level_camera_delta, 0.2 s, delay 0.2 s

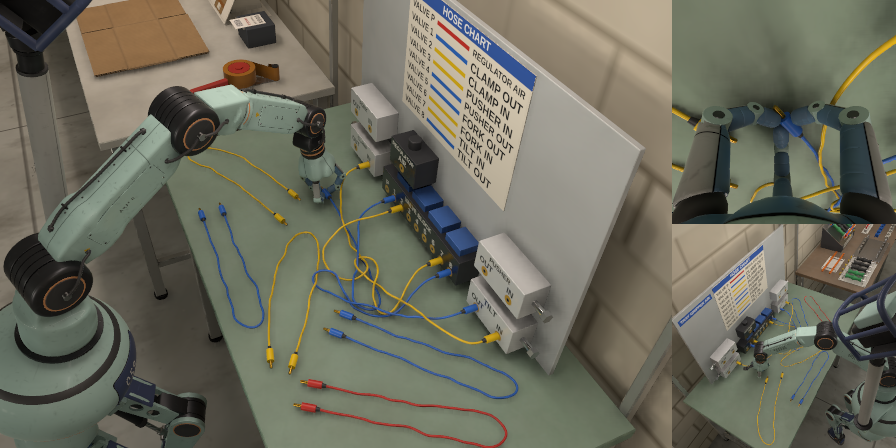R -35 1098 1241, 16 99 7, 79 -8 -60, 11, tips 0 -13 131, 14 9 132, -11 3 130. Base. Camera 1105, 0 70 72, 100 0 0

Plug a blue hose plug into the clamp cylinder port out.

R472498559500514499489t500504498i490493494m507500496 B500500500
